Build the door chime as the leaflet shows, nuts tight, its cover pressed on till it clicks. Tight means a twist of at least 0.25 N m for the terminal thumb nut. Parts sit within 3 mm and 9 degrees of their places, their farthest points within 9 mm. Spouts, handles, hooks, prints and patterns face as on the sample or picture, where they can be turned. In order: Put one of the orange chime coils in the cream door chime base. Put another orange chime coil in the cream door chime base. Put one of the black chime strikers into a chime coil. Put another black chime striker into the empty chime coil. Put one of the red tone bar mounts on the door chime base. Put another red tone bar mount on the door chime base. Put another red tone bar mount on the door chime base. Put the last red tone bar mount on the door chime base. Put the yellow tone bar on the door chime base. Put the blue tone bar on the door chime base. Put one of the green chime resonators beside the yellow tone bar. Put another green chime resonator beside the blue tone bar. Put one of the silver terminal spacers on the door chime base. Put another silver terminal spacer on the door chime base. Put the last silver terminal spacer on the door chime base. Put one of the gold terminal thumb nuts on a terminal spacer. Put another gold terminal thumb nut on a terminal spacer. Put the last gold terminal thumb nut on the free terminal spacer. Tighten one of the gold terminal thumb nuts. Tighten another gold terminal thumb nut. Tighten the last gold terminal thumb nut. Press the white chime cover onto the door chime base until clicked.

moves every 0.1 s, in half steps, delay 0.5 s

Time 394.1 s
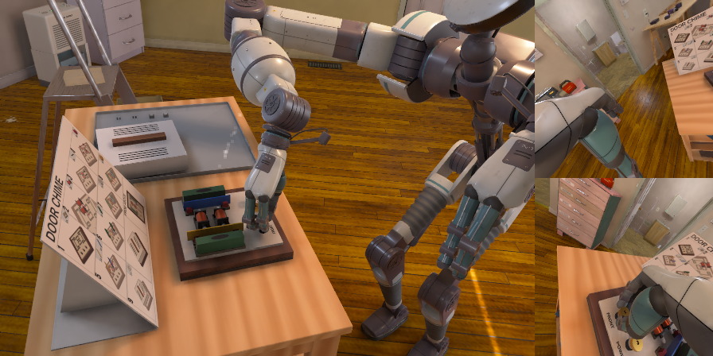C535 R505662444499600501445500417014t521541653i534574654m509576654e487589576 L580606370500600500573500569119t522514652i530370654m506370654e701592351

R500500498504606502500e520410369 Le500504498
R500498498504600502500e533392381
R498498500504568500500e528422423
hold
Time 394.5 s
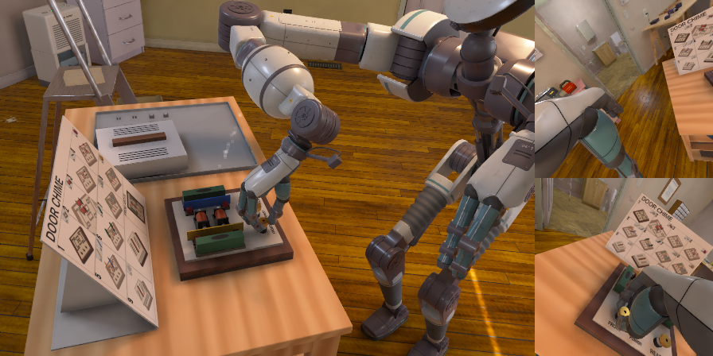C535 R505662443500600500404500473013t521541653i534574654m508575654e485589556 L580607370500600500573500569119t522514652i530370654m506370654e701592351

R500498502502506498500
hold
hold
Rt502513496i499495499m500494497
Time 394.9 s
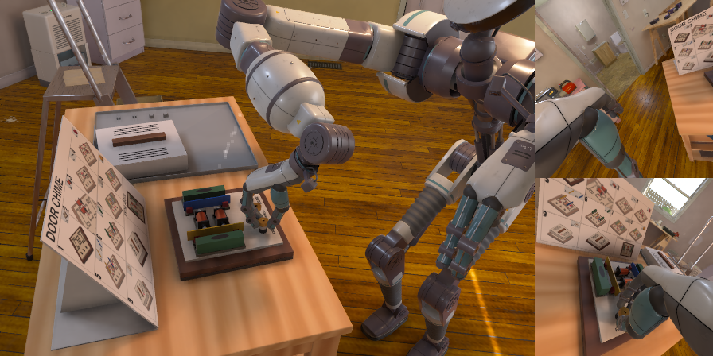C535 R505663443500600499411500546013t521541653i534573653m508575654e488575531 L580606370500600500573500569119t522514652i530370654m506370654e701592351

Rt501505499i499498500m500497499
Rt500499500i500500499m500501500
Ri500500499
Rt500499500i500501500m500501500
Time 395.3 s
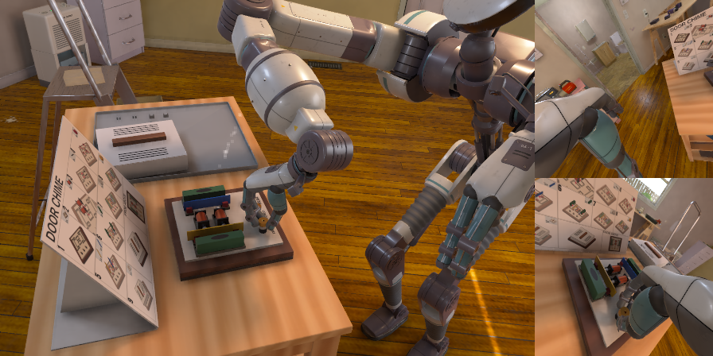C535 R505663443500600500418500557013t520541653i534573653m508575654e490572527 L580606370500600500573500569119t522514652i530370654m506370654e701592351

Ri500501500m500501500
R500500500t500498500i500503500m500503500
Rt500497500i500504500m500504500
Rt500497500m500503500
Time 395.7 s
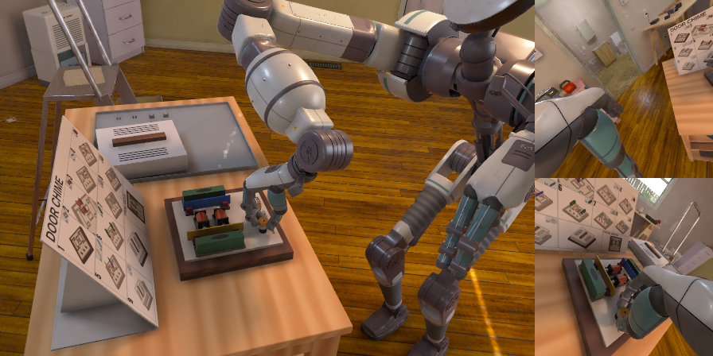C535 R505662443500600501418499557015t521540653i534574654m508576655e490571527 L580607370500600500573500569119t522514652i530370654m506370654e701592351

hold
Ri500501501m500501500
Rt501499500i500502501
R500498500500494500500
R500492500500458500500e498484530
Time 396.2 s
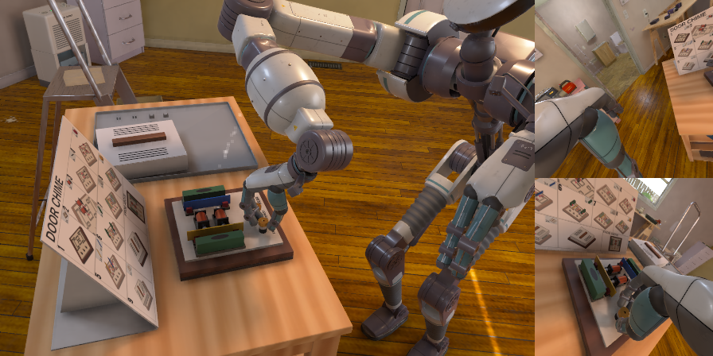C535 R505662443500600501418500557022t520537653i534578654m508580655e490571527 L580607370500600500573500569119t522514652i530370654m506370654e701592351

R500486502500414500500e495472572
R501488504500388498500e493476604
R501494506500382498500e493490626
R501500504498384498500e496506634
R500500502498388498500
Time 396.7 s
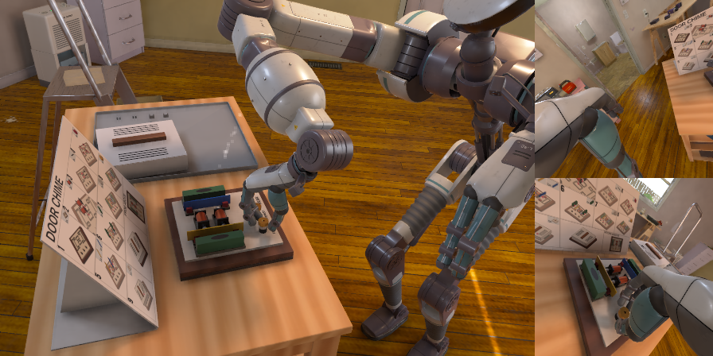C535 R505662443500600501415500553026t521535653i534581655m509581655e490571527 L580607370500600500573500569119t522514652i530370654m506370654e701592351

R500500502498396498500e505518624
R500500504496404498500
R500498502496414498500e512508580
R498500502496426498500
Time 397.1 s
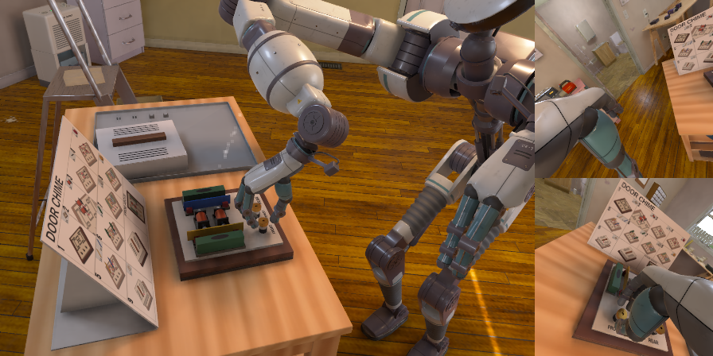C535 R505660443499600503403500477026t521535653i534581655m508581655e489567545 L580606371500600500573500569119t522514652i530370654m506370654e701592351

R498498500498438498500e512480530
R500500502499444496500
R498498500500444498500
R498500500498446498500e497522512
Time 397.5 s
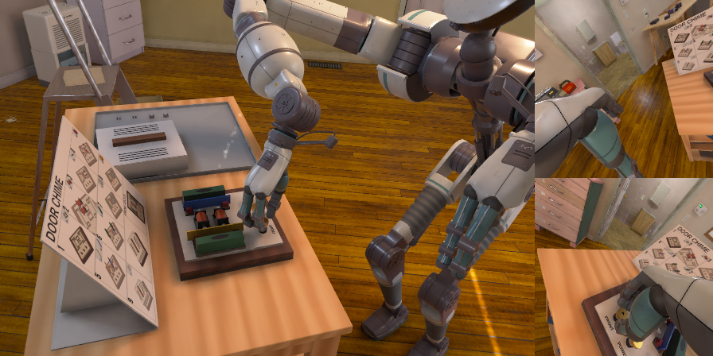C535 R505660444498600502443501418026t521535653i534581655m508581655e489570569 L580607370500600500573500569119t522514652i530370654m506370654e701592351

R498500498498448498500e489556511
R498502500500448498500e484578512
R498502502500448498500
R498500502500444496500
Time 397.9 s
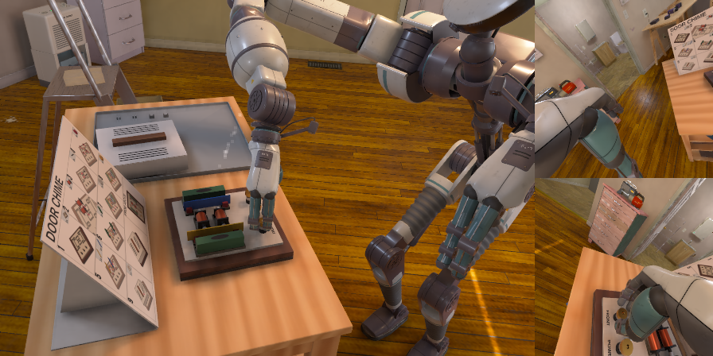C535 R504660444498600501484501401026t521535653i534581655m508581655e492567576 L580607370500600500573500569119t522514652i530370654m506370654e701593351

R500498500500436498500
R500500498500430498500
R498502498502424498500e485532442
R498502498502410498500
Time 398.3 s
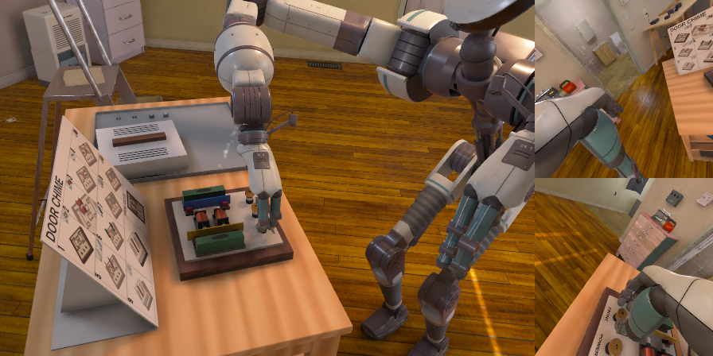C535 R504660444497600500523501403026t521535653i534581655m508581655e490576578 L580607370500600500573500569119t522514652i530370654m506370654e701592351

R498502498502398498500e486524404
R500510498504390499500e490516388
R500514498504394500500e495510380
R500512496504430500500e499502423
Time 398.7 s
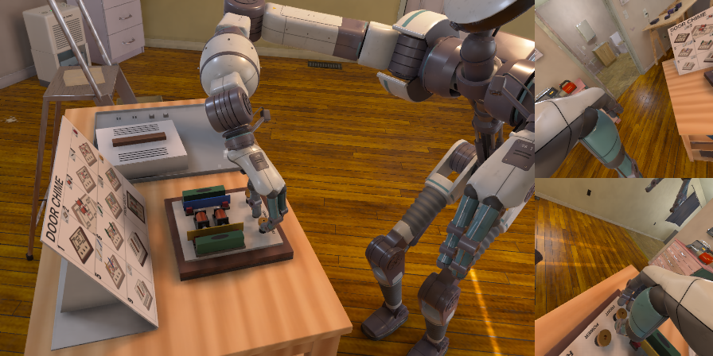C535 R504660444498600499565501424026t521535653i534581655m508581655e487586574 L580606370500600500573500569119t522514652i530370654m506370654e701592351

Re500500464
hold
R500498504502500500500
hold
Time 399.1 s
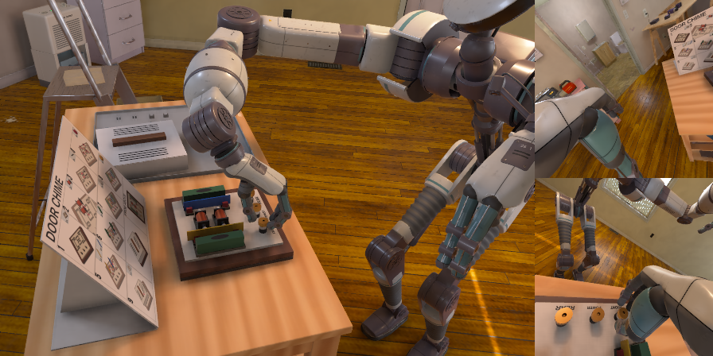C535 R504662444499600498599501488026t521535653i534581655m508581655e485591556 L580606370500600500573500569119t522514652i530370654m506370654e701592351

Rt500501500i500498500m501498500
Rt500504500i500494500m501495500
Rm500495500
Rt500504500i499495500m500495500
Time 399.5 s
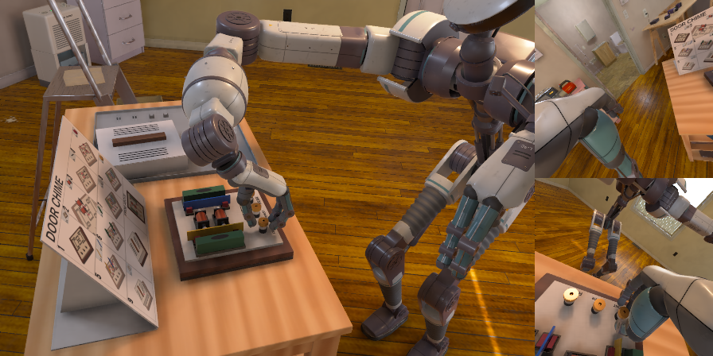C535 R504662444499600499600501508026t521535653i534581655m508581655e484592546 L580606370500600500573500569119t522514652i530370654m506370654e701593351

Rt500504501m500499500
Rt500504499i499497499m500497499
Rt501514495i499492497m499492496
Rt502516494i499491497m499491496
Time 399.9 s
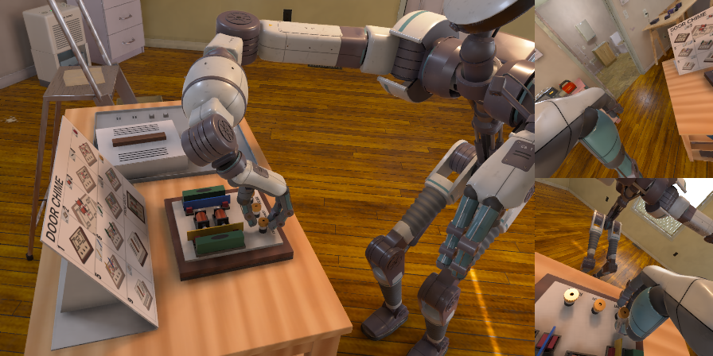C535 R504662444499600500600501508021t521537653i534578655m509578655e484592546 L580607370500600500573500569119t522514652i530370654m506370654e701593351

Rt501512496i499493498m499493497
Rt501513496i499492498m500492497
R500500500500506500500t501514496
R500500500500542500500e499500538
R500500500500580502500e502492583
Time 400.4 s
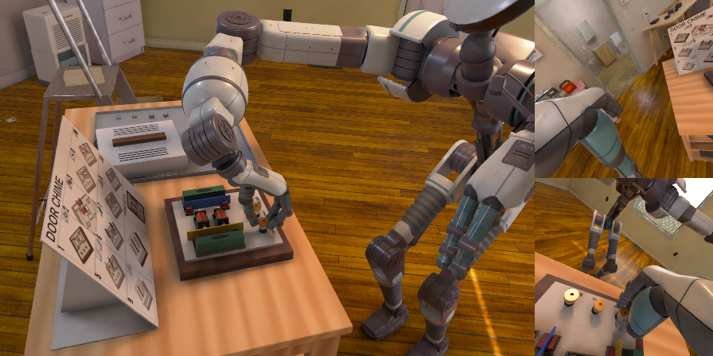C535 R504662444499600500600501508015t521540653i533575655m509576655e484592546 L580607370500600500573500569119t522514652i530370654m506370654e701593351

R500500502498600502500
R500500502498604502500e510484602
R500500502498596500500t501515496m499492497 Le500498500
R500500500496588500500
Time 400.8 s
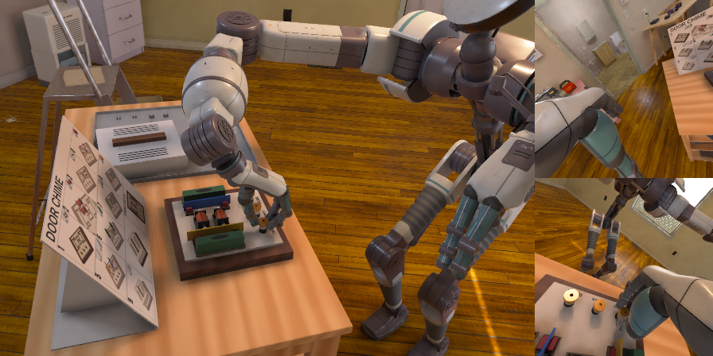C535 R504663444499600500600501504013t521540652i534573655m509575654e484592546 L580607370500600500573500569119t522514652i530370654m506370654e701593351

R500500500496578501500t502513496
R500500502498568502500t501512497i498493498m500494498
R500500500498562500500t501511497i498494498e513458528
R500500500498560500500t501509497i498495498m500495498
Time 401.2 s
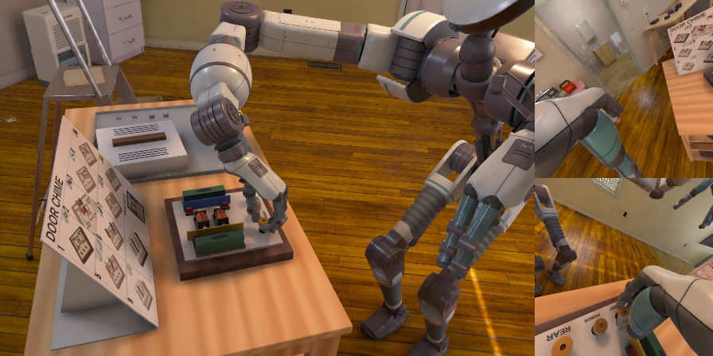C535 R504663444498600501578502438013t521541652i534573655m509576654e485590564 L580607371500600500573500569119t522514652i530370654m506370654e701593351

R500500500500558502500t501508497i499495498
R500502502500556502500t500508498m500496499e503504510
R500502500500556502500t500510497m500495498e497530510
R500500502500558502500t501516496i498492498m500492497
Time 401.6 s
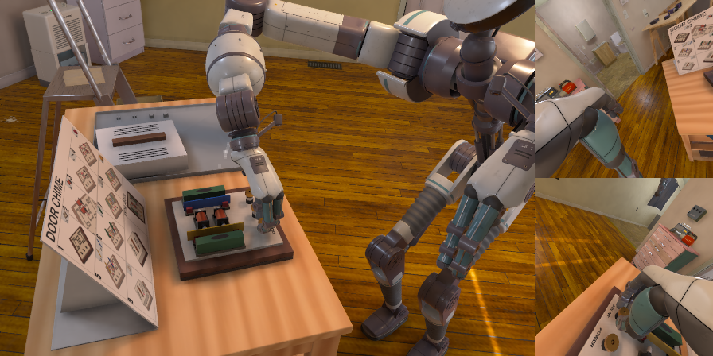C535 R504662444499600501535502406013t522540653i534573655m509575654e488583576 L580607370500600500573500569119t522514652i530370654m506370654e701592351

R500500500500564502500
R500500500500570502500
R500500498502576502500t501512496i499492497m499493497e488500454
R500502498502584502500t501510497i499494498m499494498
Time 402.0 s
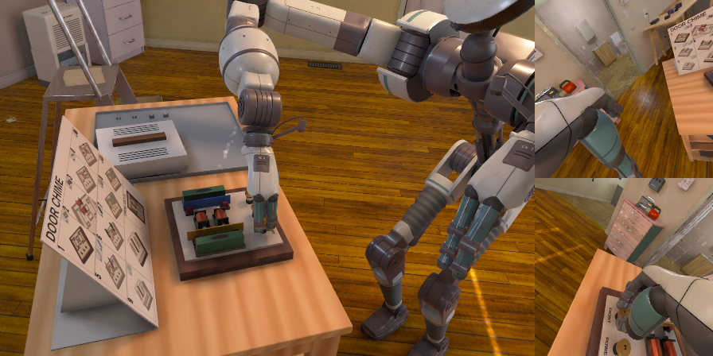C535 R504662444499600501499501400014t521540653i534573654m509575655e490577579 L580607370500600500573500569119t522514652i530370654m506370654e701592351

R500502498502592502500t501507498i499495498m500495498e487488408
R500502500502598502500m500496498 Le498506500
R500500498502604502500
R500500498502606502500t500509497
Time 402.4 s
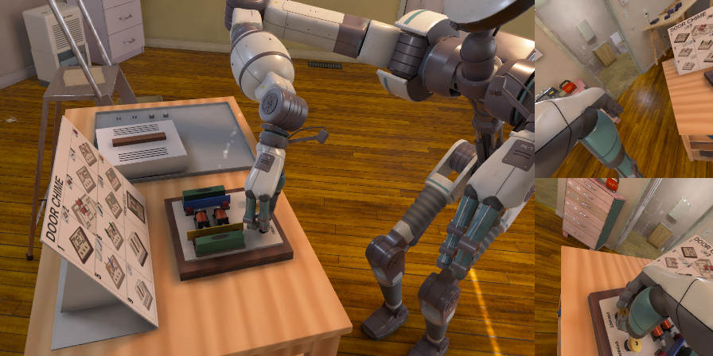C535 R505662444499600501449500414013t521541653i534574655m509575655e489582577 L580607370500600500573500569119t522514652i530370654m506370654e701592351

R500502500504606502500t500511497e503504379
R500500498504604500500t501512496i499494498m500495498e519454377
R500500498504598500500t501515496i499493498m500494498e530426387
R500498500504564500500t502516496m500493498
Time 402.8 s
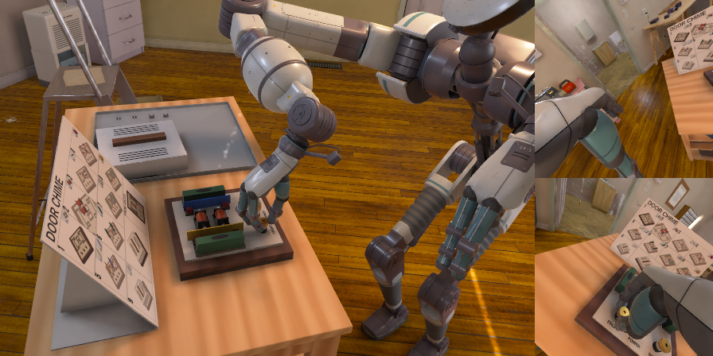C535 R505662444500600500406500465014t522539653i534574655m509575654e486580560 L580606370500600500573500569119t522514652i530370654m506370654e701593351

Rt502516495i498493498m499493497
Rt502514496
Rt501508498i499496499m500495498
R502500500502500500500t501506498i499497499m500497499
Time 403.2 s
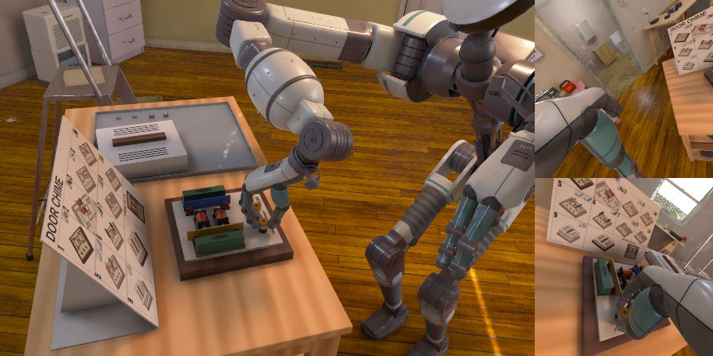C535 R505662443500600499408501540014t521540653i534573654m509575654e487577536 L580607370500600500573500569119t522514652i530370654m506370654e701592351

Rt500503500i500499500m500499500
R500500500t500501500i500500499m500501500
Rt500499500i500500499
Ri500501500m500501500
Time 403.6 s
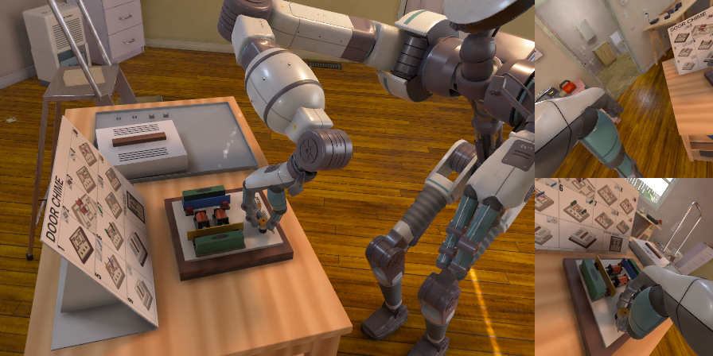C535 R504662443500600500417500556013t521540653i534573654m508575654e489572528 L580607370500600500573500569119t522514652i530370654m506370654e701592351

Rt500499499i500501500
Rt500498499i500503500m500503499
Rt500495500i500507500m500506500
Ri499507500
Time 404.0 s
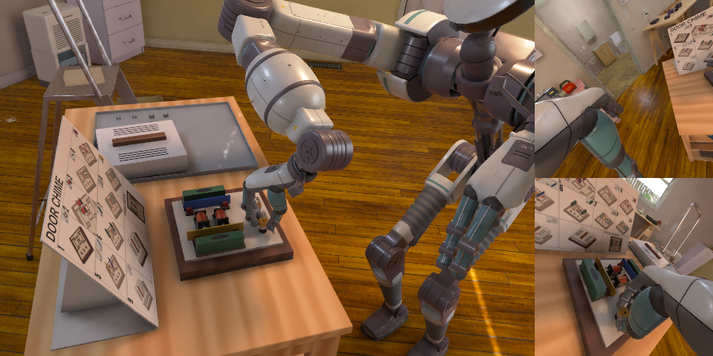C535 R505662443500600501417499556016t521539653i534574654m509576655e490572527 L580607370500600500573500569119t522514652i530370654m506370654e701592351

Rt500498501i499504500m500503500
hold
hold
R500498500500492500500
R500492500500454498500e500478532
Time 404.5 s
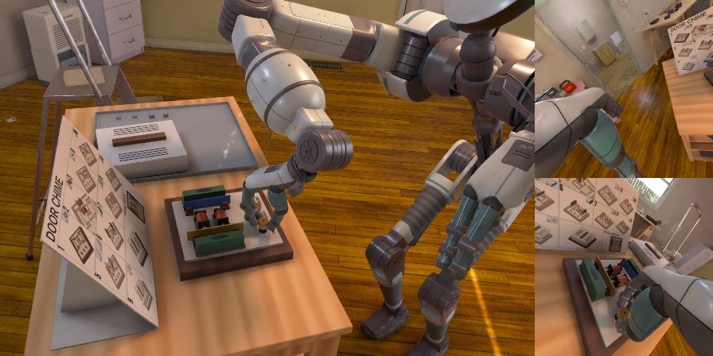C535 R505662443500600501417499556022t521536652i534577654m509579654e490572527 L580607370500600500573500569119t522514652i530370654m506370654e701592351

R500488502500412498500e497468572
R501488504498388498500e493480608
R501494506498382498500e492496628
R500496504498384498500
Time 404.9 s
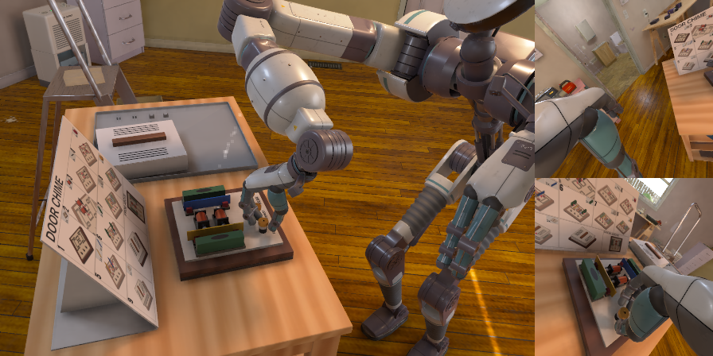C535 R505662443500600501417499556027t521534653i533582654m509582654e490572527 L580607370500600500573500569119t522514652i530370654m506370654e701592351

R500500504496388498500e501520639
R500500502496396498500e507518624
R500498502496406498500
R500498502496416498500e510512580
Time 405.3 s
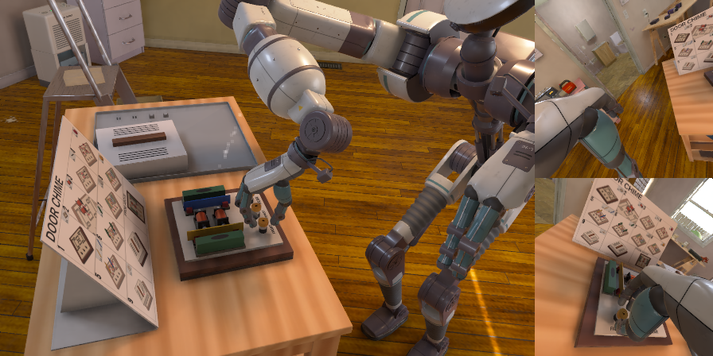C535 R505661443500600502400500496027t521534653i533582654m509582654e489567540 L580606370500600500573500569119t522514652i530370654m506370654e701592351

R498500502496428498500e512496552
R498500500498440498500e511480528
R500500500498446498500
R498498500498448498500
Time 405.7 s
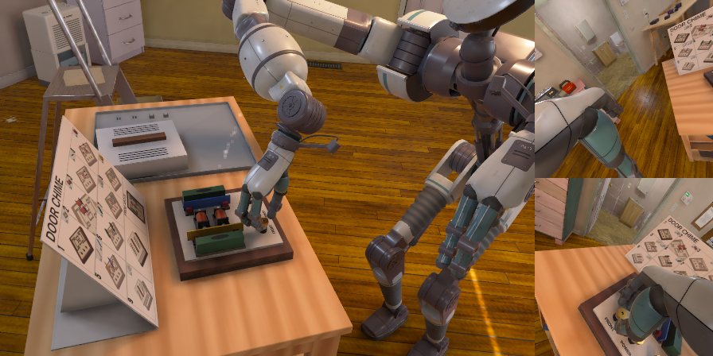C535 R504660444499600503432501427027t521534653i533582654m509582654e489569565 L580607370500600500573500569119t522514652i530370654m506370654e701592351

R498500502499448496500e494538513
R498500500498446498500e488568515
R498502500498446498500e486580512
R498502502500446498500
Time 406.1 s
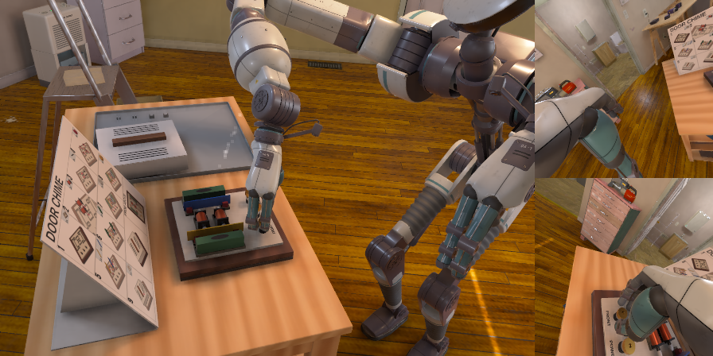C535 R504661444498600502471501404027t521534653i533582654m509582654e491568576 L580607371500600500573500569119t522514652i530370654m506370654e701592351

R498500500500442498500e488562486 Le502500500
R500500498500434498500
R498502500502428498500
R498500500502422498500e486528438
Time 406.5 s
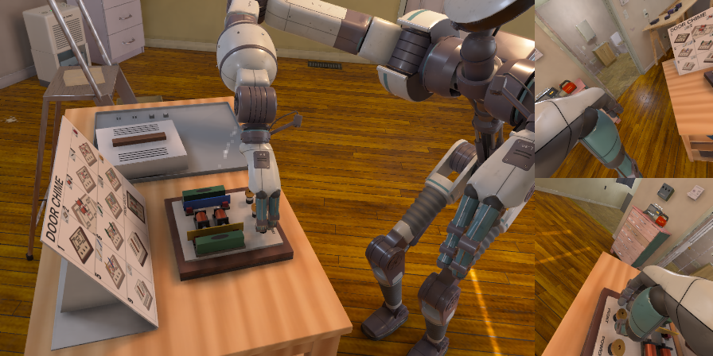C535 R504660444497600500514501401027t521534653i533582654m509582654e490574579 L580607370500600500573500569119t522514652i530370654m506370654e701592351

R498500498502410498500e486520420
R498502498502398498500
R500510496502390498500e490516384
R500522498504396499500e496510389
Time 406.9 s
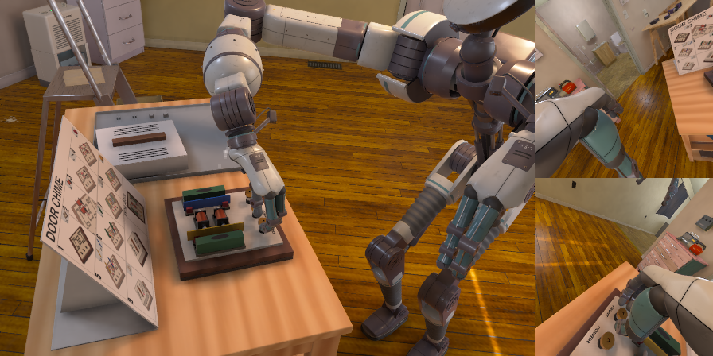C535 R504661444498600500550501413027t521534653i533582654m509582654e488588576 L580607370500600500573500569119t522514652i530370654m506370654e701592351

R500512498504434500500
R500504498
R500500502
hold
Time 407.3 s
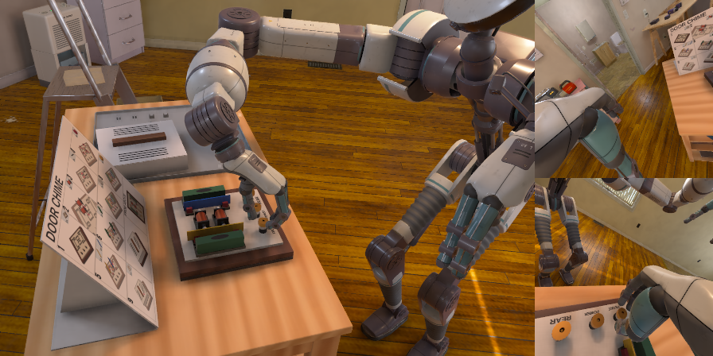C535 R503660444499600499592501461027t521534653i533582654m509582654e485593561 L580606370500600500573500569119t522514652i530370654m506370654e701592351

hold
R500500498500500500500t500501500i500501500
R500500500t500505500i500497500m500497500
Rt500506500i500496500m500496500
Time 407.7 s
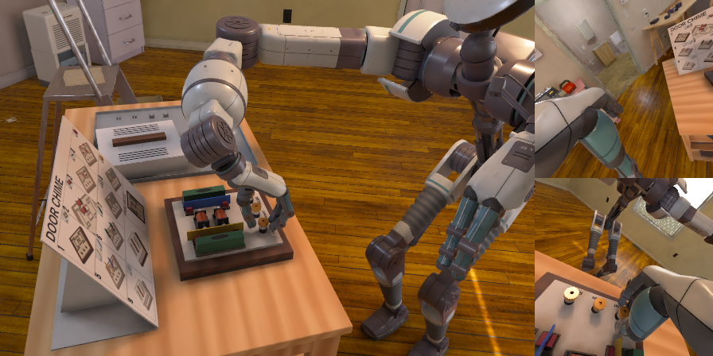C535 R504663443500600499600500509027t521534653i533582654m509582654e484595546 L580607370500600500573500569119t522514652i530370654m506370654e701592351

Rm500496500
Rt500505500i500496500m500495500
Rt501500500i500496500m500496500
Rt500499500i500496500m500501500
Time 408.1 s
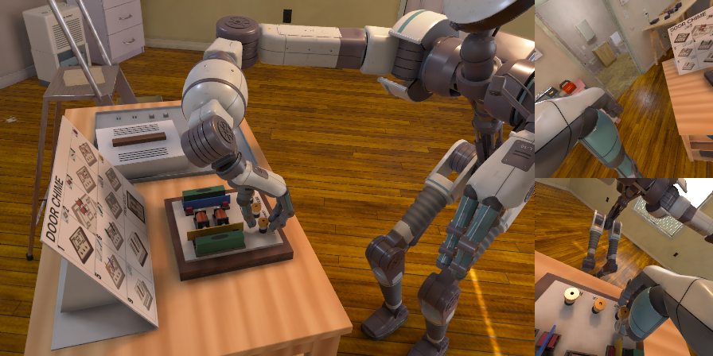C535 R504663443499600499600501509027t521534653i533582654m509582654e484595546 L580607370500600500573500569119t522514652i530370654m506370654e701592351

Ri500496500
Rt501511497i500497499m500495498
Rt502524493i499491497m500488496
Rt502524492i498491496
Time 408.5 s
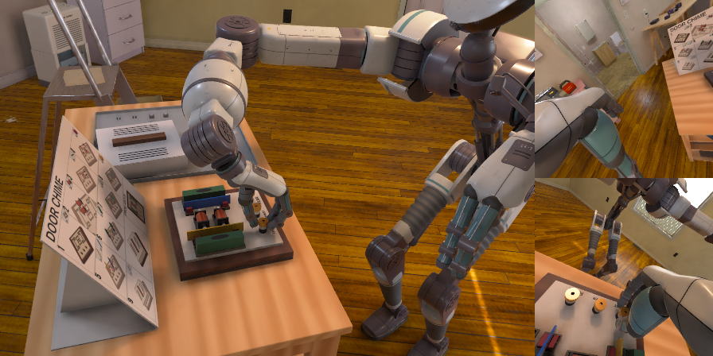C535 R504663444499600499600501509017t521539654i533577654m509577655e484595546 L580607370500600500573500569119t522514652i530370654m506370654e701592351

Rt502525491i498489496m499488495
Rt502526491i498489496m499487495
hold
hold
R500500500500504500500
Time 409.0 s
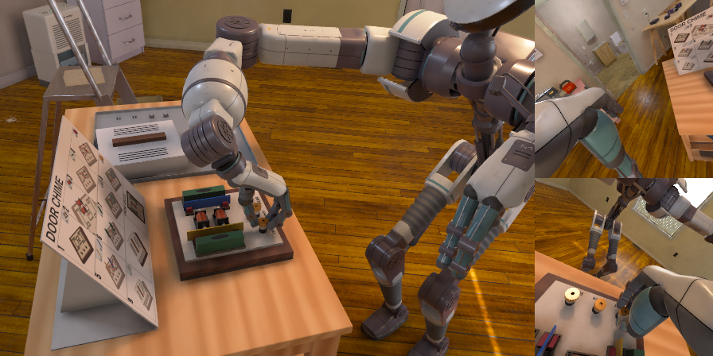C535 R504663444499600499600501509013t522542653i534574654m509576654e484595546 L580607370500600500573500569119t522514652i530370654m506370654e701592351

R500504498500528500500
R502506498500556502500e500500552
R502506500500570502500t502527490i497488496m499486494
R500506500498572500500t503531487i497487495m499485493e505492575
R500506498498572500500t504534485i497485494m499483492
R500504498498572500500t504536484i497484494
R500504498498572500500m498483492e510486568
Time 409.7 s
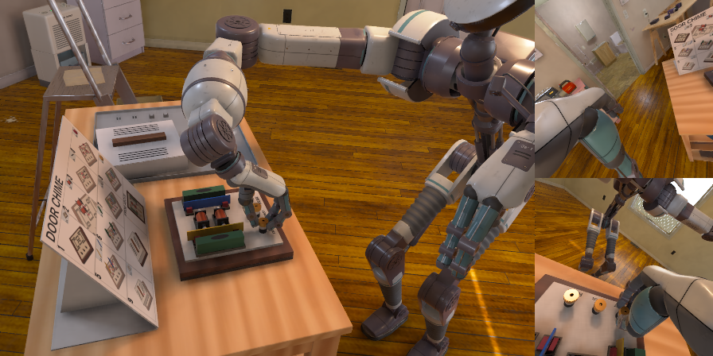C535 R504663444499600500600501501012t522542653i534574654m509576654e484595548 L580607370500600500573500569119t522514652i530370654m506370654e701592351

R500504498498572500500
R500504498498572502500e512470552
R500504498498570502500
R500504498498560500500
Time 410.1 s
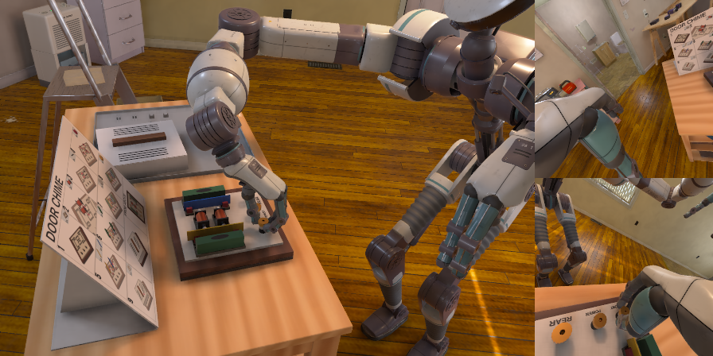C535 R504663444498600500588502452012t522542653i534574654m509575654e485593563 L580606371500600500573500569119t522514652i530370654m506370654e702591352

R499504496498548500500e508470519
R499504496498542502500
R499504496500540502500
R500504496500540500500t501535485
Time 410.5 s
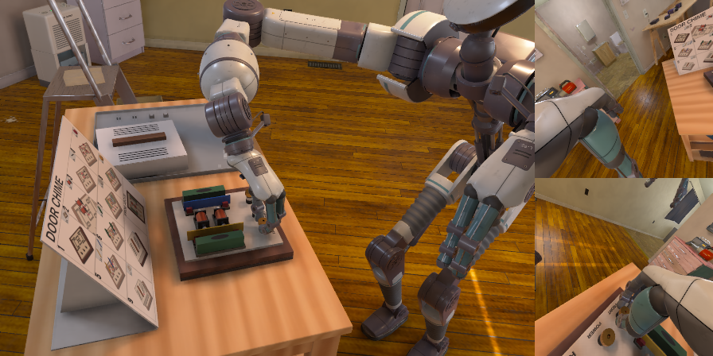C535 R504663444498600501552501415011t523542653i534573654m508575653e487589575 L580606371500600500573500569119t522514652i530370654m506370654e701592351

R500504496500540500500
R498504498500540502500
R498504498500540502500
R499504496500540502500
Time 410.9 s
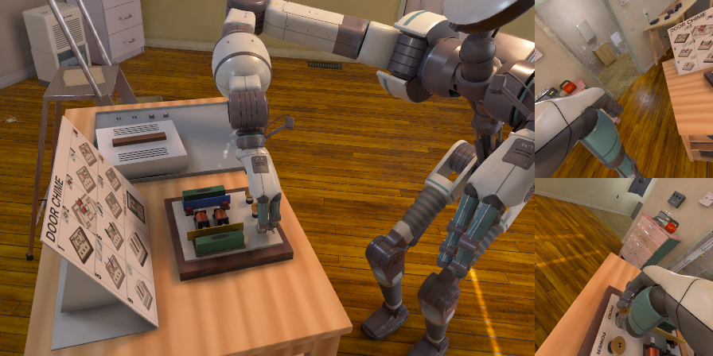C535 R504663444499600500517501401011t523542653i533573654m508574653e489583579 L580606371500600500573500569119t522514652i530370654m506370654e701592351

R499504496500540502500e496498481
R499504496500542502500
R499504496500538500500
R498504498500524500500
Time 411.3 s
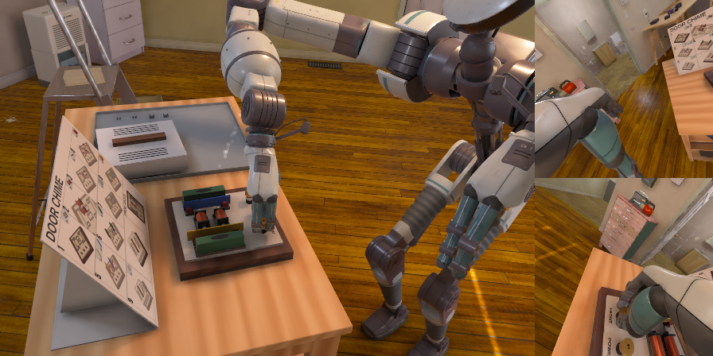C535 R505663444499600501488501401011t522542653i533573654m508575654e489581580 L580606371500600500573500569119t522514652i530370654m506370654e701592351

R498504498
hold
hold
R498502498t503519494i499493498m500491497
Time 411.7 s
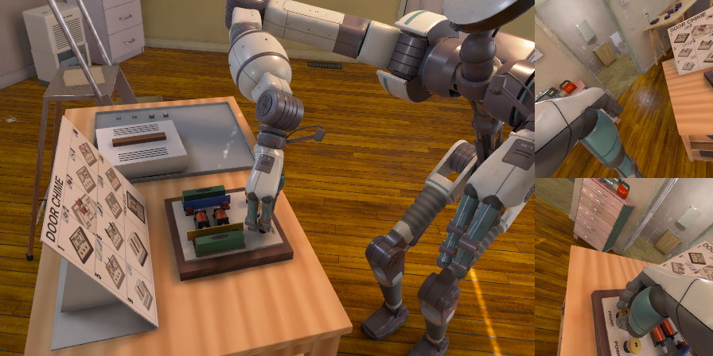C535 R505663444499600501464500407011t521542653i533572654m508575654e489581577 L580606371500600500573500569119t522514652i530370654m506370654e701592351

R498500498t500499500i500499500m500499500
Ri500501500m500501500
hold
Rt500501500i500501500
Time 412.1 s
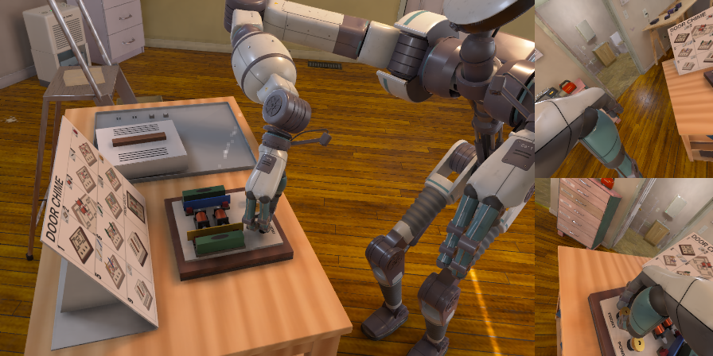C535 R505663444499600501451500413011t519542653i533572654m508576654e488582576 L580606371500600500573500569119t522514652i530370654m506370654e701592351

Rt501501500i500502500m500501500
R498500500t501497499i500506500m500505500
Rt502494499i500509500m500508500
Rt503494499i500506500m501506500
R500498500500492500500t502497500m501501500
R500494502500468500500t501500501i500500501m501498500e506482517
